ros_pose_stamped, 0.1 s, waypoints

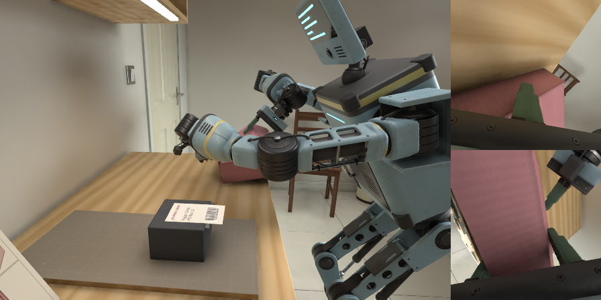R 438 -66 980, 67 5 -74, 74 3 67, 69. L 584 -41 914, -31 -69 -65, 14 -71 69, 0. Base. Camera 503 926 1228, 4 -96 -29, -100 -4 1
right_pose: {position: {x: 0.4378, y: -0.0661, z: 0.9798}, orientation: {x: 0.645, y: 0.676, z: 0.266, w: 0.239}}
right_gripper: {position: 0.0687}
left_pose: {position: {x: 0.5844, y: -0.0410, z: 0.9138}, orientation: {x: 0.909, y: 0.004, z: -0.170, w: 0.380}}
left_gripper: {position: 0.0000}
base: {forward: 0.0000, left: 0.0000, turn_left: 0.000}

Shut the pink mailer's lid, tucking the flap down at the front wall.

right_pose: {position: {x: 0.4368, y: -0.0671, z: 0.9806}, orientation: {x: 0.649, y: 0.680, z: 0.253, w: 0.228}}
right_gripper: {position: 0.0567}
left_pose: {position: {x: 0.5845, y: -0.0402, z: 0.9137}, orientation: {x: 0.909, y: 0.004, z: -0.170, w: 0.380}}
base: {forward: -0.0001, left: 0.0002, turn_left: -0.001}
